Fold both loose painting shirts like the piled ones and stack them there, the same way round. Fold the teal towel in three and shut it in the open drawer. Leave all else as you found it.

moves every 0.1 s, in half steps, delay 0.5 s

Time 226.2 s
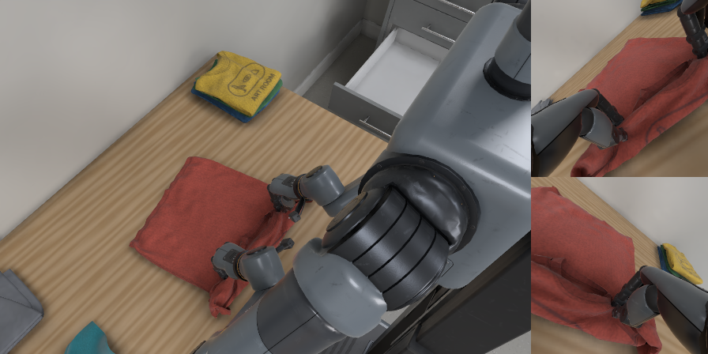C556 R521767397505600495427507568000t515538623i524550625m506552625r487548621e614676405 L492767353506600496578493437000t516462624i524447626m506446625r487452621e490660273

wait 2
R502494499501500502500 L502492499501500502500
R505484497504500503500 L504484498502500504500
R507478496504500504500t508540477 L506478495504500504500
R508476494504500504500 L508474494505500506500
R511476495504500504500 L508474494505500506500
R510474493505498506500 L510474493504500504500e496490488
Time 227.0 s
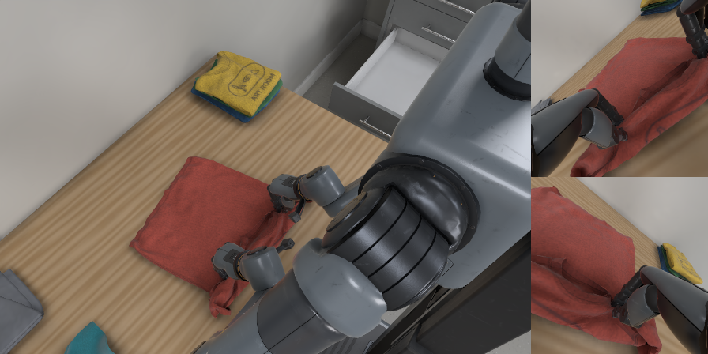C556 R521767397505600495427507568000t515538623i524550625m506552625r487548621e614676405 L492767353505600496578493437000t516462624i524447626m506446625r487452621e490660273

R512474492504500504500 L512474492503500505500
R513474491504500504500 L512474492503500505500
R513476491 L512476489504500503500
R514478488504500503500 L512478489504500503500
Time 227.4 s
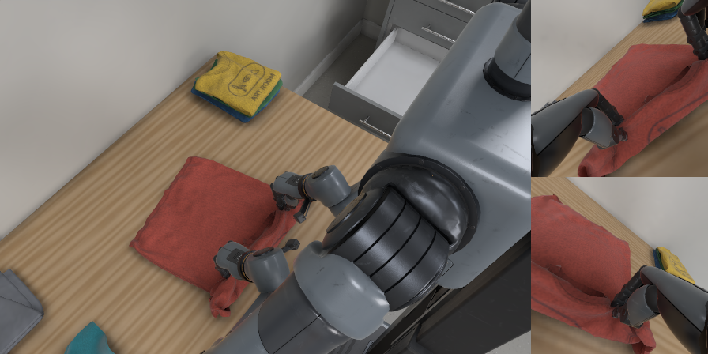C556 R523762396502600498427503568000t515539623i524550625m506552626r487548621e618675404 L493762352501600499578498437000t516462624i524447626m506446626r487452621e490659270

R513482491504500503500 L512482489502500504500
R510486493502500504500 L511486490502500504500
R505492497
R502498499 L502498499
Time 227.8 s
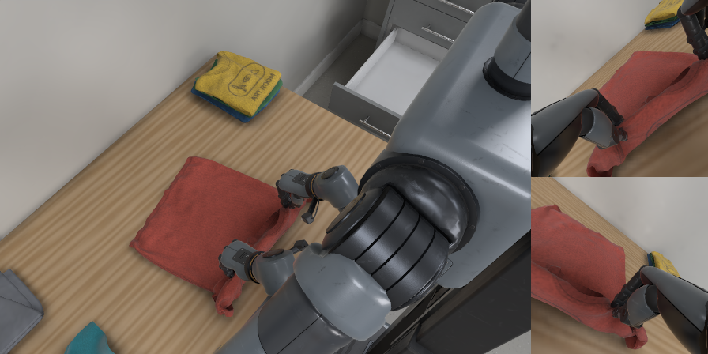C556 R525757395498600501426498568000t514539623i524549625m506552626r487548621e622674404 L495757351498600501578502437000t516462624i524447626m506446626r487452621e490657267

hold
hold
hold
hold
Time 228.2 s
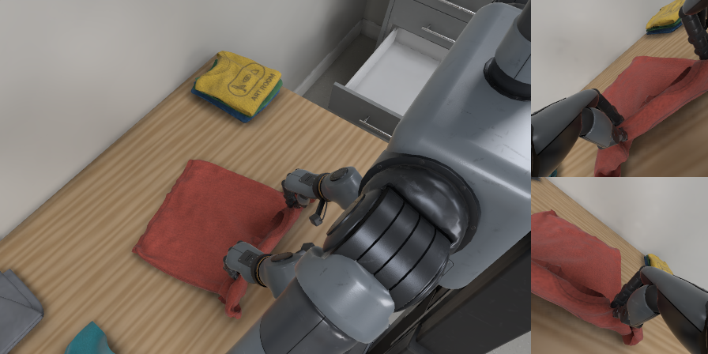C556 R528752393496600503426495567000t514539623i524549624m506553626r487548621e626672404 L498752348496600503578505438000t516462624i524447626m506446626r487452621e491655263

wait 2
R503500496503498501500e501500506 L504500494501500502500
R506500490504496503500e503498505 L510500488504500503500
R509502487504496504500e507496501 L514502484504500504500
R512502485505496506500 L515504481505500506500i498528486
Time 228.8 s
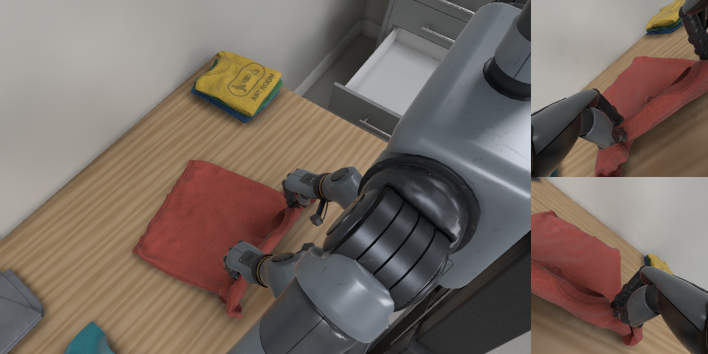C556 R528752393496600503426495567000t514539623i524549624m506553626r487548621e626672403 L498752348496600503578505438000t516462624i524447626m506446626r487452621e491655263

R512504485505496506500 L517506480506500508500
R512504485505494506500 L518508478506500508500
R513506482506492508500 L520510477506500508500m500515492
R515508481506492508500 L519510479506500508500e512506496
